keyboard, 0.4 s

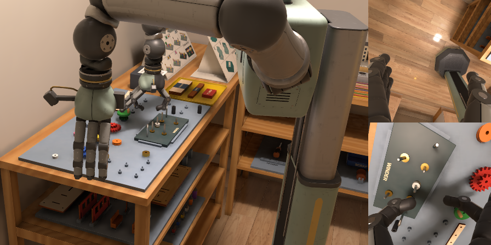R -80 715 1581, -3 100 -1, -98 -4 -20, 42, tips 0 -31 129, 23 103 129, 0 29 130, -23 102 129. L -145 478 841, 0 100 0, 1 0 100, 126, tips 0 76 145, 23 -74 147, 0 -74 147, -23 -74 147. Base. Camera 806, 3 43 90, 100 -6 0

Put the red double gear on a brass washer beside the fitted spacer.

R> a87 f19 s14 q3
